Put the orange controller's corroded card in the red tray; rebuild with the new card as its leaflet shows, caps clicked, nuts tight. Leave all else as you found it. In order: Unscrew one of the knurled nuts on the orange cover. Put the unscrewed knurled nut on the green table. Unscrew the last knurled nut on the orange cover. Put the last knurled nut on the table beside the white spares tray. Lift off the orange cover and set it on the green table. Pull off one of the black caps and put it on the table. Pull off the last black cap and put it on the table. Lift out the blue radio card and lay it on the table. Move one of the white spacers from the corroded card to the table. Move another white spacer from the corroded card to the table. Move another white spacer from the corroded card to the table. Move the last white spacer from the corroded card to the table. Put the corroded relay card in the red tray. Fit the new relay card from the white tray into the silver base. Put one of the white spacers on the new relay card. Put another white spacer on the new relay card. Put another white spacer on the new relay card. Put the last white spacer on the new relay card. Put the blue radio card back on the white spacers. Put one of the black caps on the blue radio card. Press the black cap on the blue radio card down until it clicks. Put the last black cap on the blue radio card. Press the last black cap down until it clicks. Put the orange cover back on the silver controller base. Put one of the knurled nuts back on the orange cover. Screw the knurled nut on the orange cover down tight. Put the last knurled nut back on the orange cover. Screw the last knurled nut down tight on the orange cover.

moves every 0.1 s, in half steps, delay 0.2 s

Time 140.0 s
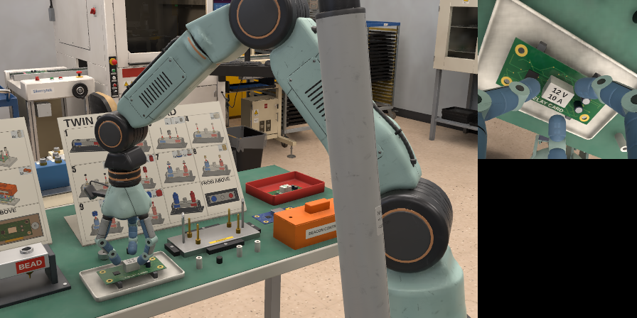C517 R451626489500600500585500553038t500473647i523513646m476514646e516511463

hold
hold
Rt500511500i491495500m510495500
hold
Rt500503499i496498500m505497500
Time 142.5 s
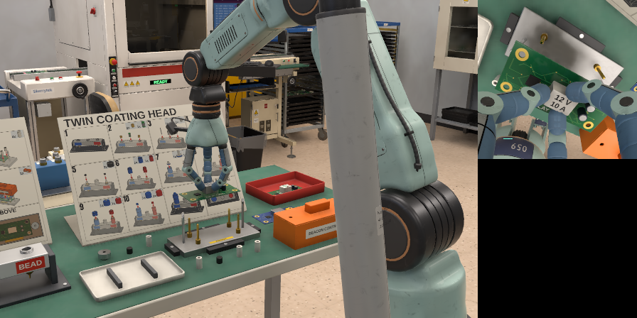C517 R489607531500600499585500553018t500484646i516509646m485509646e536503472

R500518498
hold
hold
hold
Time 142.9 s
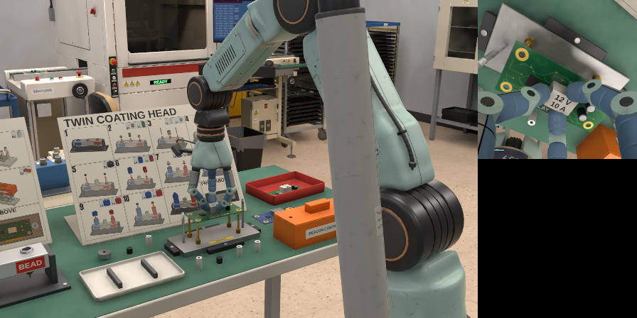C517 R490614532500600500585500553018t500484645i516509646m485509646e535505474

R498502498
R498508498
R498514498t500509496i487495494m513495494
R498518500500500502500
R500526500
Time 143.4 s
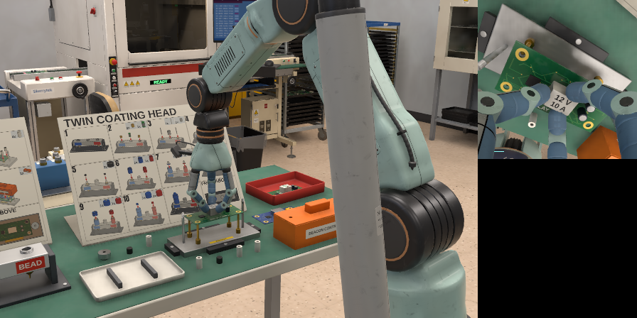C517 R489616531500600500585500553018t500484645i516509646m485509646e534505474

R500532500
R500532500
R500528500
R500520500
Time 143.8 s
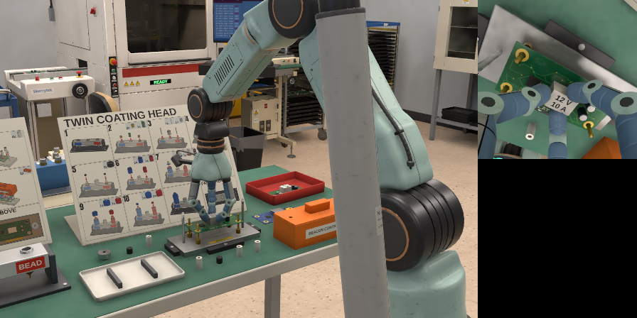C517 R489622531500600500585500553018t500485645i516509646m485509646e532507476

R500510498
R500504500
R500502500
hold
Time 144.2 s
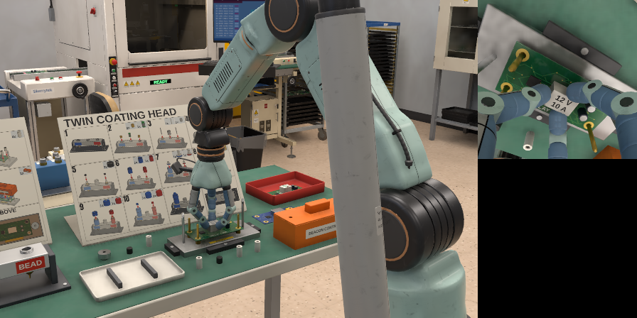C517 R489625531500600500585500553019t500484646i516510646m484510646e531508477

hold
Rt500504498i493497497m507497497
Rt500501500i499500500m501500500
Rt500498500i502501500m498501500
Rt500496500i503502500m497502500
Rt500492500i505503500m495503500
Rt500492500i506503500m494503500
Rt500495501i503502501m496502501
Rt500498501
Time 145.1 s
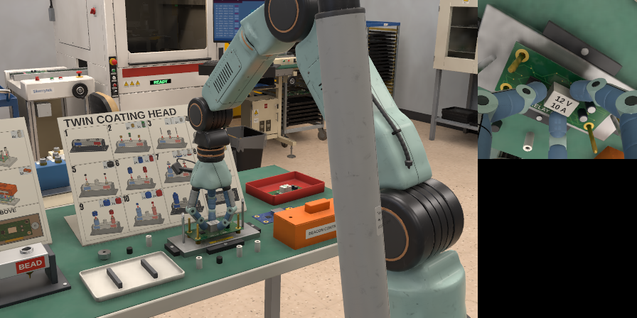C517 R489625531500600500585500553032t500477646i521512646m480512646e531508477

R500488500
R500468500
R518460490500478500500
R550468474500442500500
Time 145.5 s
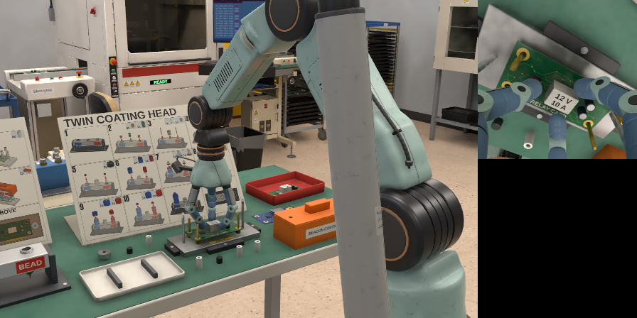C517 R489622531500600500585500553036t500475647i522513647m477513647e532507476

R574486460500414500500t500499500
R584504456500402500500
R582518458500404498500
R574526462500412498500
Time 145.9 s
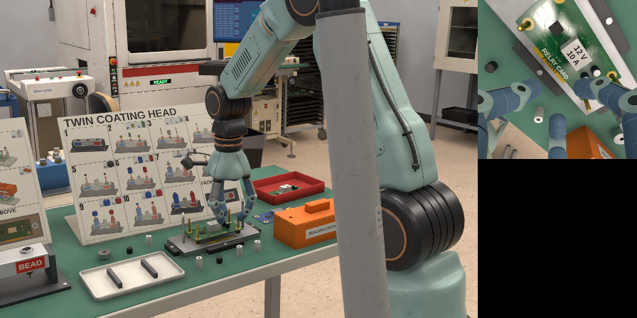C517 R503619524499600501542500591036t500474647i522513647m477513647e541500468

R554522470498434498500
R524510486498470498500
hold
R498500500500500500500
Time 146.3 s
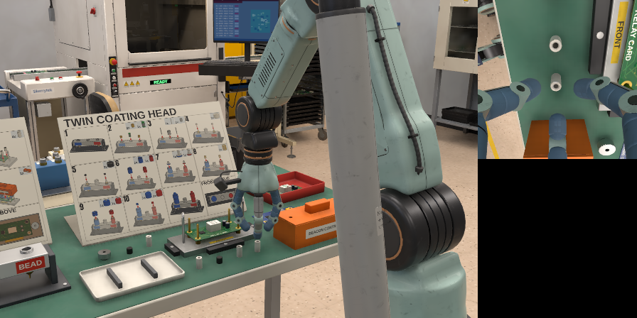C517 R515623518500600500496500600036t500474647i522513647m477513647e545498465

R500500500
hold
hold
R498524500
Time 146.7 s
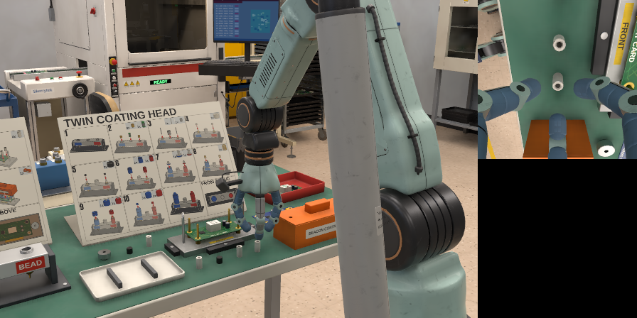C517 R515623518499600500496500600036t500474647i522513647m477513647e545498465

R498544500
R500540500
R500526500
R500512500
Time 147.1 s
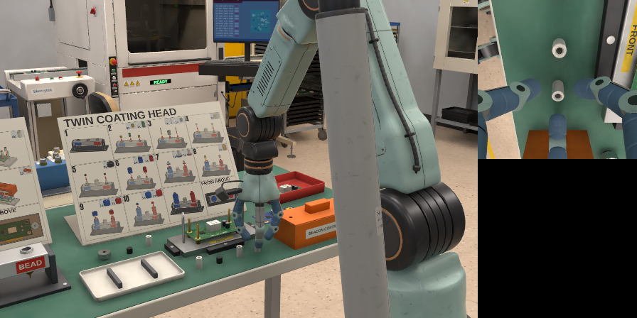C517 R515629518500600500496500600036t500474647i522513647m477513647e542500469

hold
hold
Rt500506500i494496500m506496500
Rt500512500i489493500m511493500
Rt500512500i489493500m512493500
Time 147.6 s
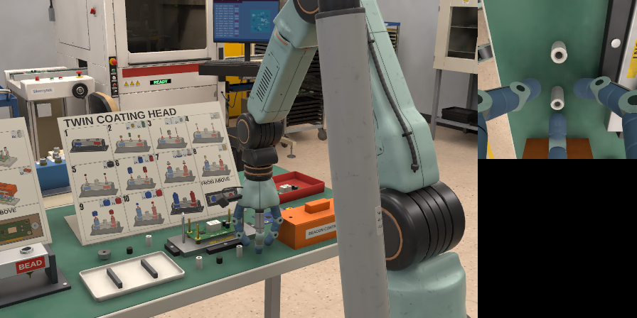C517 R515631518500600500496500600034t500475647i521513647m478513647e542500470

Rt500502499i496498498m504498498
Rt500506498i492495496m508495496
Rt500502500i497498499m503498499
Rt500505499i494497498m506496498
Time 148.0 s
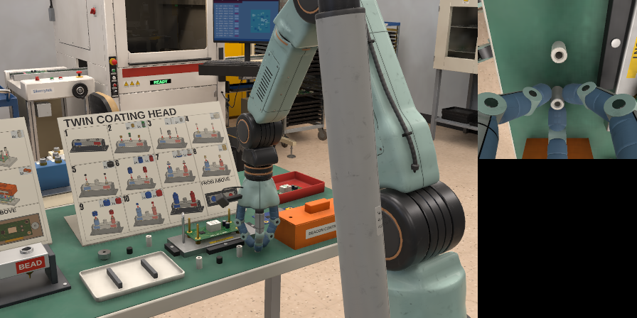C517 R515631518500600500496500600012t500485646i511507645m489507646e542500470

Rt500507497i491495496m509495496
R500496500t500509496i490494494m511494494
R500476500t500508496
R498452502500500498500
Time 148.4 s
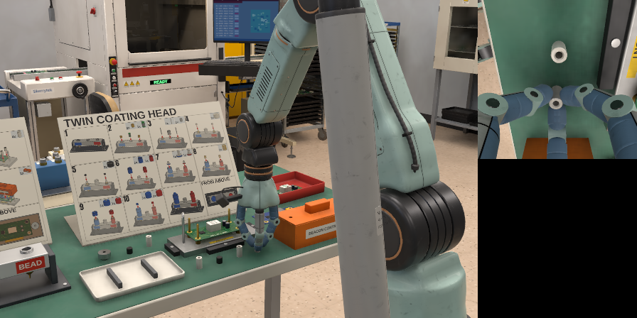C517 R515631518500600500496500600007t500487646i509506646m491505646e542500470

R490430516
R478418532
R468420550
R462432560
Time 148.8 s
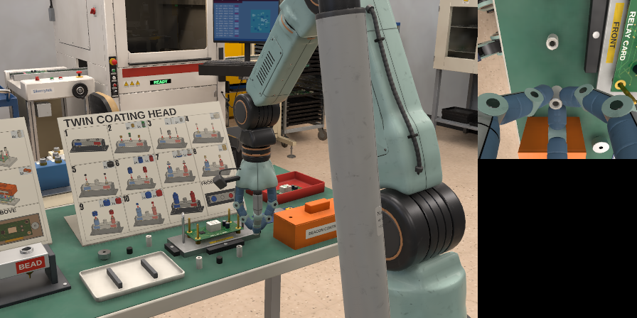C517 R512616522500600500496500600007t500487646i509506645m491505646e545497464

R456446570
R452462574
R458506566
R468544550
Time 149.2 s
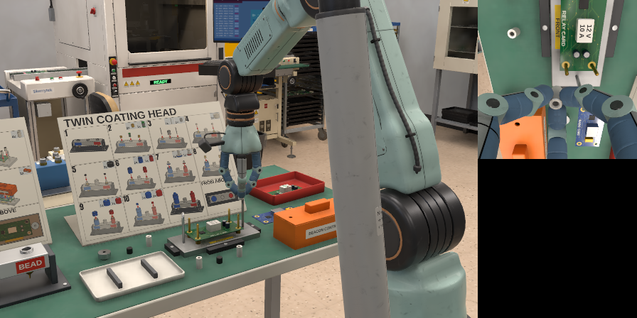C517 R503604536500600500496500600007t500487646i509506645m491505646e542500470

R482552528i492493495
R494542508
R500522498
hold
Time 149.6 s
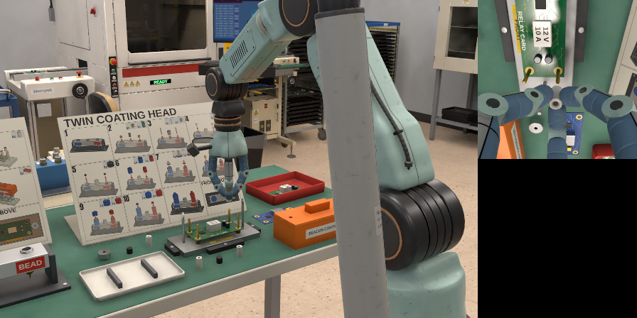C517 R499613543501600500496500600007t500487646i509505645m491505646e537506478

hold
hold
R500504504
R500510506
R500516504
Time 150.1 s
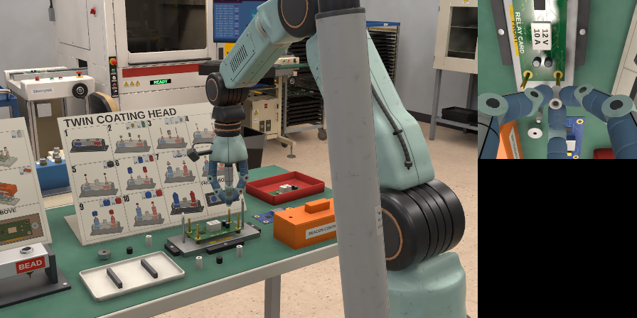C517 R499614543500600500496500600007t500487646i509505645m491505646e537506479

R500518502
R500524500
R500530500
R500532500
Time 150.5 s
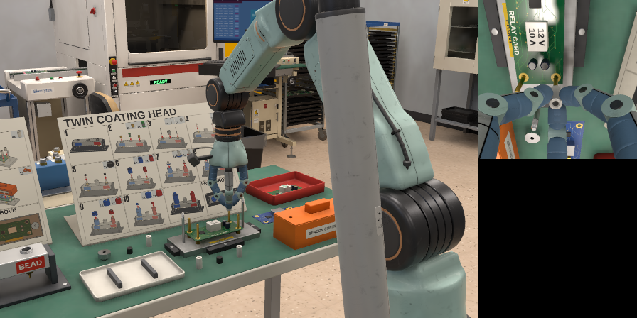C517 R499618543500600500496500600007t500487646i509505645m491505646e535508480

R500528500
R500518500
R500510500
hold
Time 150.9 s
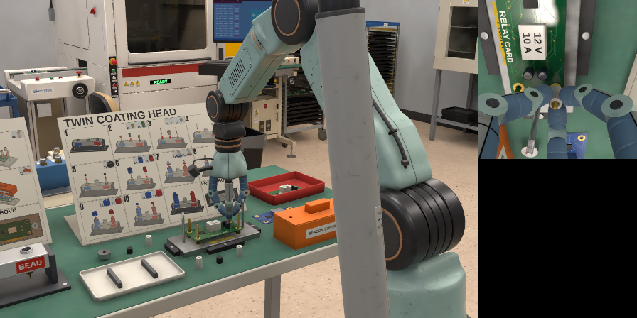C517 R499624543501600500496500600007t500487646i509505645m491505646e534510483

hold
Rt500506497i494495497m507496496
Rt500502499i498498499m502499499
Rt500499500i501500500m499501500
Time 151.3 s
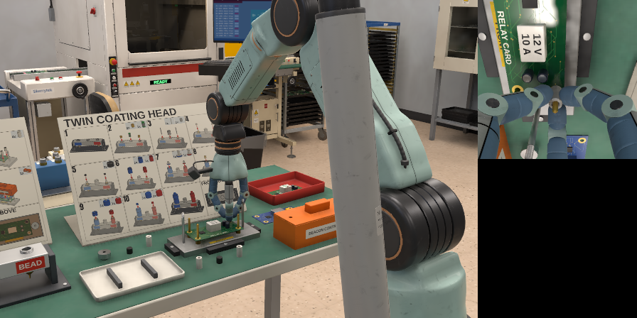C517 R499625543500600500496500600007t500487646i509505646m491505646e534510483

Rt500497500i503502500m497502500
Rt500495500i504502500m496502500
hold
Rt500498500i503502500m496502500
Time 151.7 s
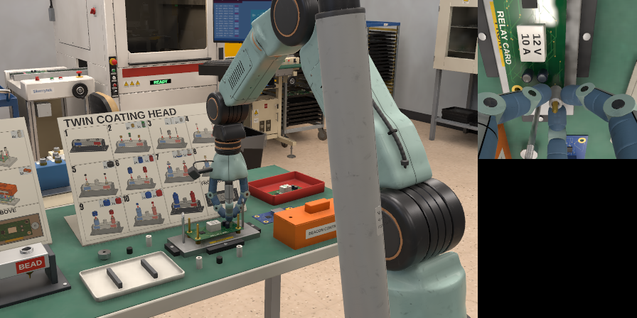C517 R499625543500600500496500600013t500483646i512507646m488507646e534510483

Ri503502500
R500492500
R500452500i502501501m498501501
R502412494m499501501
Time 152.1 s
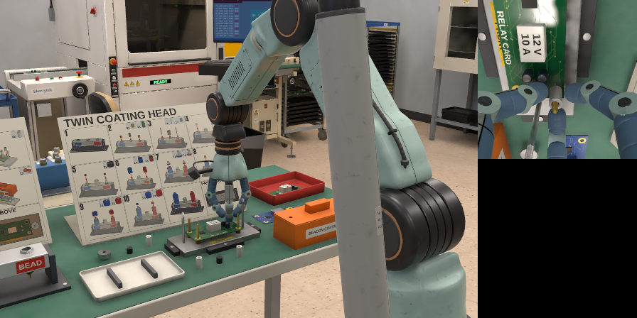C517 R499624543500600500496500600020t500481646i515509646m485508646e534510483

R506412470
R512440442
R516482422
R518516412
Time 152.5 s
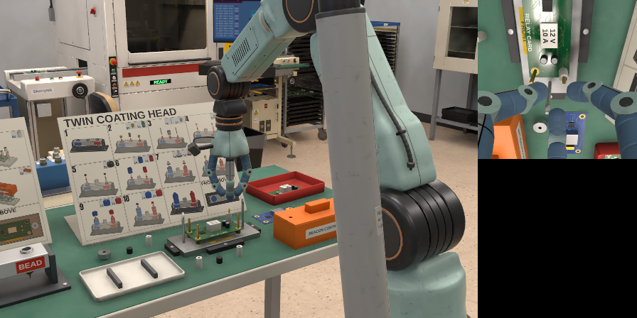C517 R500608537500600501496499600022t500481646i516509647m484509647e540502472

R518540410
R516552418
R512558436
R508558456
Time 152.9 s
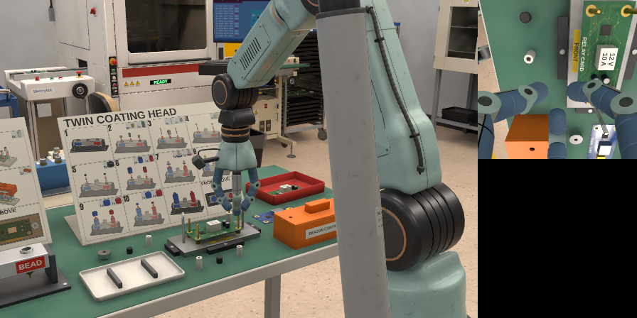C517 R504615518500600501496499600022t500481646i516509647m484509647e544497463

R506536478
R502512494
hold
hold
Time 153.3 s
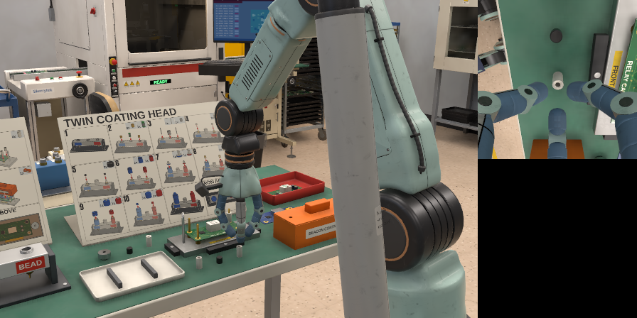C517 R505623512501600500496500600022t500481646i516509647m484509647e542498464

R498522500
R498544500500500502500
R498540500
R500526500
R500512498
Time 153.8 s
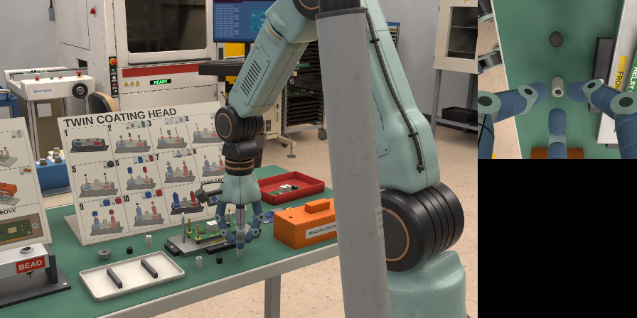C517 R505629512500600500496500600022t500481646i516509647m484509647e539500467

hold
hold
hold
Rt500504500i495497500m505497500
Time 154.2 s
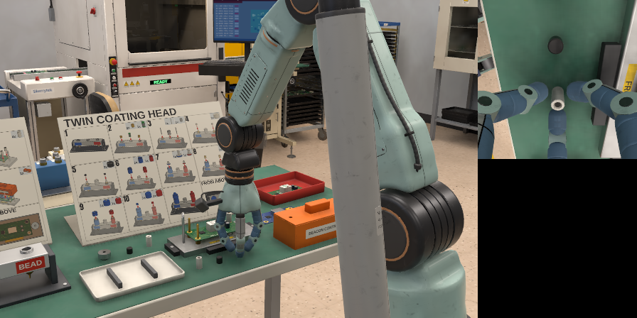C517 R505631512500600500496500600022t500481646i516509647m484509647e539501468

hold
Rt500504501i495497500m505497500
Rt500504501i496498500m504498500
Rt500501500i497498499m503498499
Rt500505497i493496496m507496496
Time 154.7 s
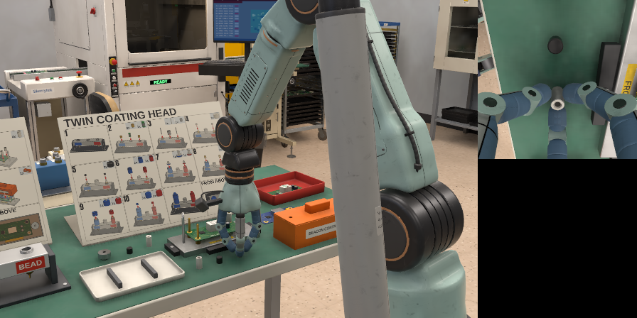C517 R505631512500600500496500600012t500485647i512507647m488507647e539501468

Rt500507496i489494494m511494494
Rt500508496i489494494m511494494
R500496500
R500486500
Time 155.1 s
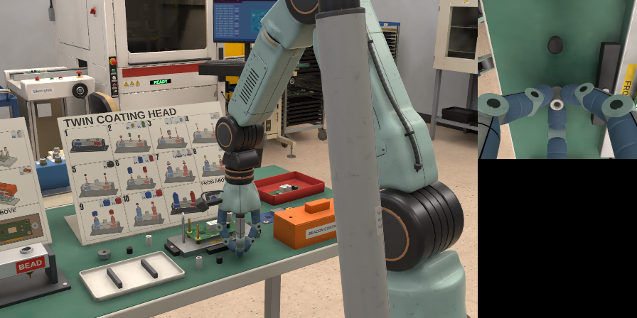C517 R505631512500600500496500600007t500487646i510506646m490505646e539501468

R500468512
R500446532
R498440552
R498448570
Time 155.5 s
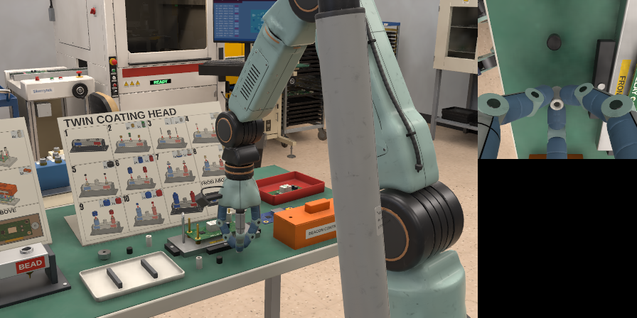C517 R505626514500600500496500600007t500487646i510505646m490505646e541499466

R498462578
R498474576
R498486556500502498500
R498494526
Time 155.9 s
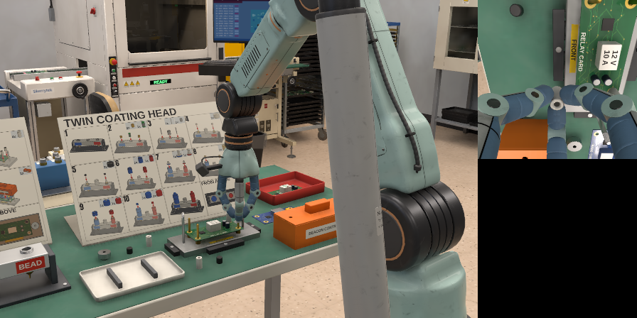C517 R504615529499600500496500600007t500487646i510505646m490505646e541501470

hold
R500500500
hold
R500502500
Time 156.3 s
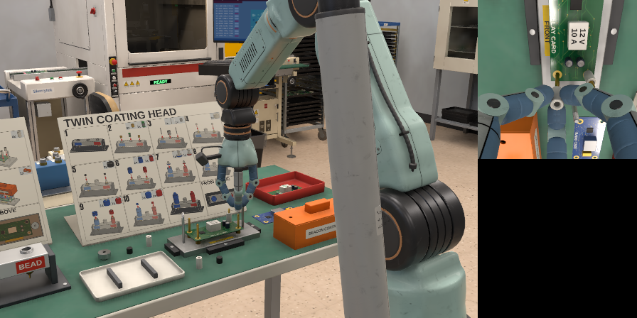C517 R504614534500600500497500600007t500487646i510505646m490505646e540502472

R500506500
R500512502
R500518502500498502500
R500522500
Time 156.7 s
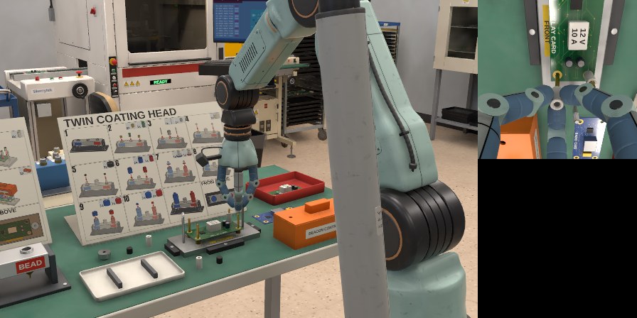C517 R504615534500600500497500600007t500487646i510505646m490505646e540502473

R500528498500500500500
R500532500
R500530500
R500522500
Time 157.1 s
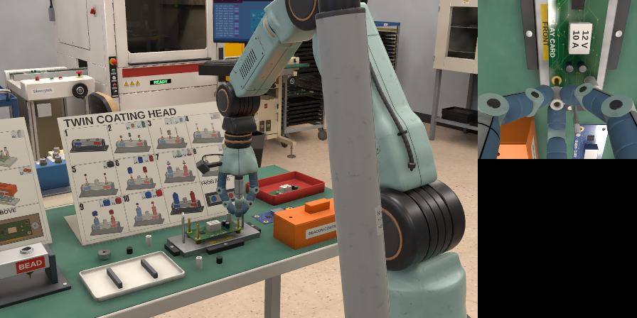C517 R504620535500600500497500600007t500487646i510505646m490505646e538504476

R500514500i490493494m511496494
R498506500
R498502500
hold
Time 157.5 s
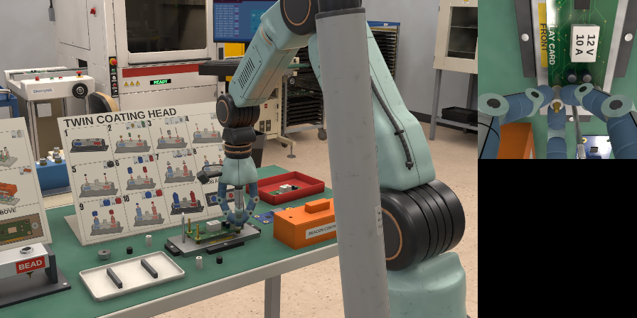C517 R504625535500600500497500600007t500487646i510505646m490505646e537505477

R500500500
hold
Rt500504498i495497497m505498497
Rt500501500i499500500m500500501
Rt500498500i502501500m498501500
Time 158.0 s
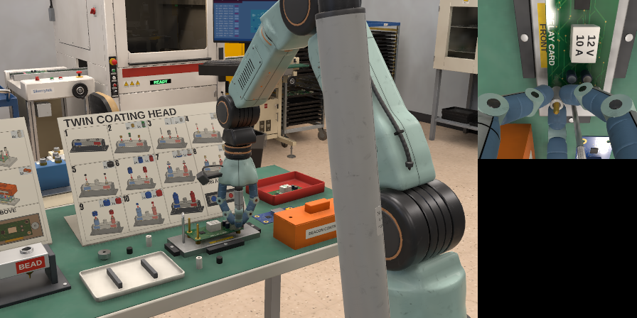C517 R504625535500600500497500600008t500487646i511505646m490506646e537505477

Rt500496500i503502500m497502500
Rt500494500i506503500m495503500
Ri505503500m495503500
Rt500498500
hold
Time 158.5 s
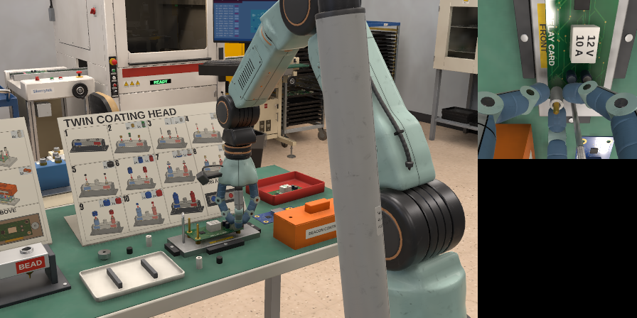C517 R504625535500600500497500600019t500481647i515508646m485508647e537505477

R500478500
R500438500
R478420496500488500500
R442430488500464500500
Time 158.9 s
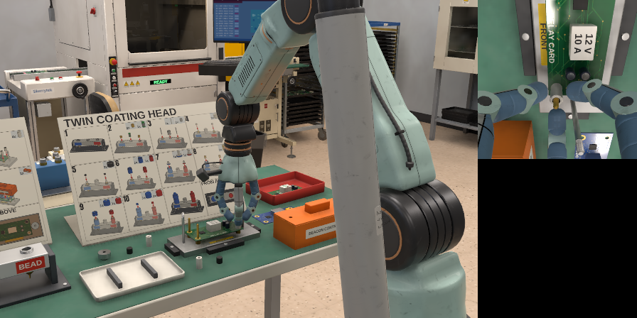C517 R504618535500600500497500600022t500481646i517509646m484509646e539503474

R408452482500444500500
R392474480500434500500
R388492477500432500500
R386504477498432500500
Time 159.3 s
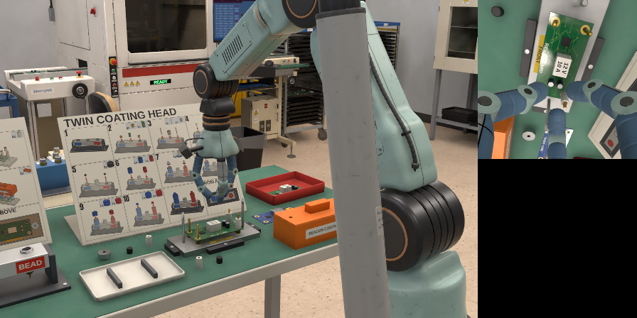C517 R486607531500600500460500592022t500481646i517509646m483509646e535503471

R390522477498434500500
R394542480500436502500
R414558484500448502500
R446570490500468502500
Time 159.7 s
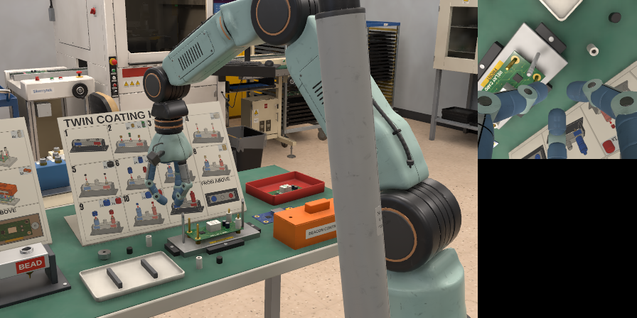C517 R462612526501600500421501561022t500481646i517509646m483509646e522512475

R474560494500484502500
R492528498500494502500
R500506500
hold
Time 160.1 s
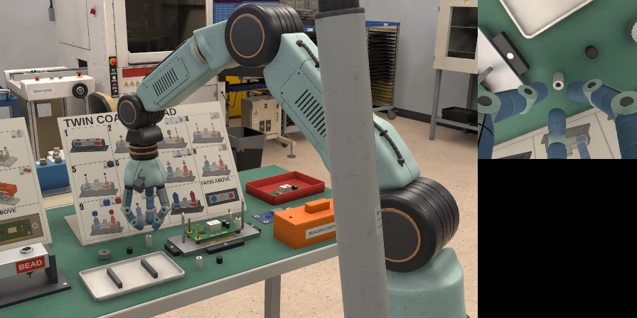C517 R454623524500600500412501547022t500481646i517509646m483509646e515519478

hold
R500522500
R500542500
R500542500
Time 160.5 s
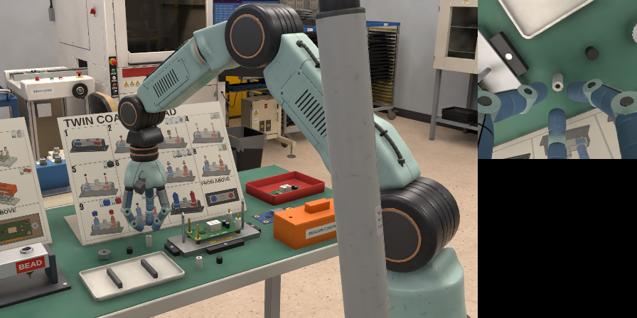C517 R455625525500600500412500547022t500481646i517509646m483509646e515519478

R500526500
R500512500
hold
hold
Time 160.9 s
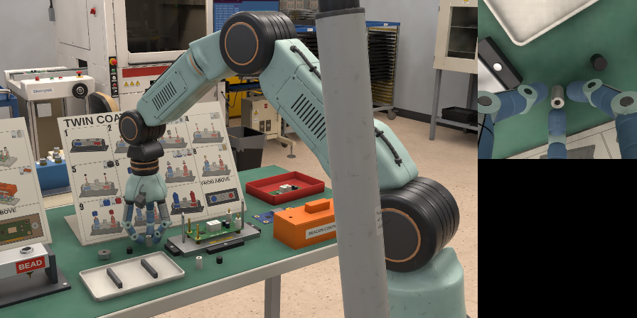C517 R454631525500600500412500547022t500481646i517509646m483509646e513522479

hold
Rt500505500i496498500m504498500
hold
Rt500505500i496498500m504498500
Rt500504500i496498500m504498500
Rt500501499i498499499m502499499
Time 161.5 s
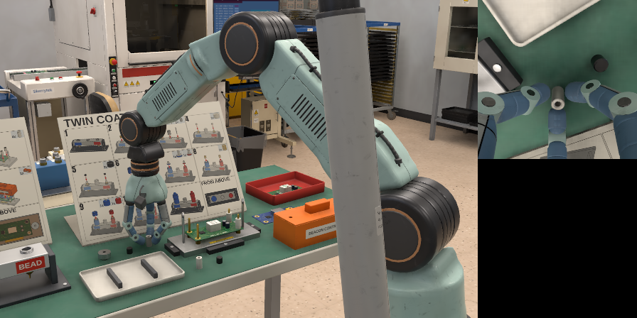C517 R455631525500600500412500547015t500485646i514508646m486508647e513522479

Rt500505498i494497497m506496497
Rt500507496i490495494m510494494
Rt500508497i490494495m510494495
R500494500t500507497
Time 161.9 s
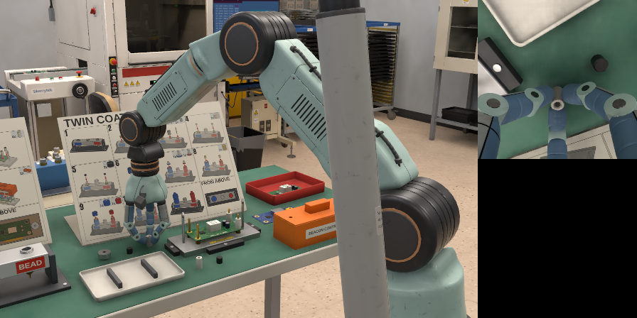C517 R455631525500600500412500547009t500488646i511506646m489506646e513522479

R500486500
R508460502
R522424504
R548410508
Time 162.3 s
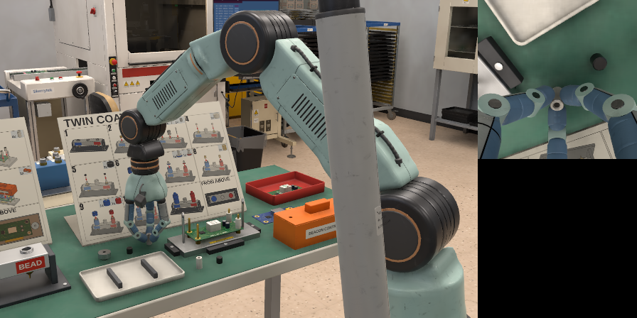C517 R455629524500600500412500547007t500488646i510506646m490506646e515520479

R576422514
R588456518
R580500516
R554522510
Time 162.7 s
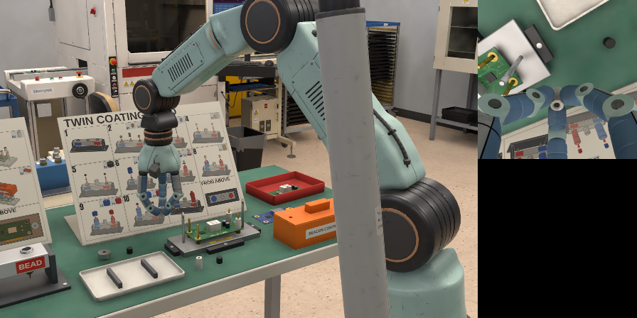C517 R467612527499600500412499547007t500488646i510506646m490506646e527509474

R526516504
hold
hold
hold
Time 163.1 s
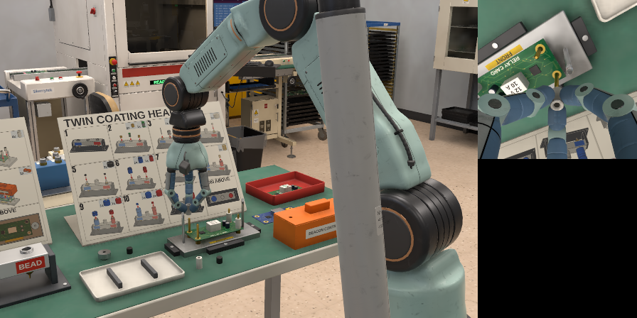C517 R477614529499600500412500547007t500488646i510506646m490506646e529507474

R498504500
R498508500
R498514500
R498520500
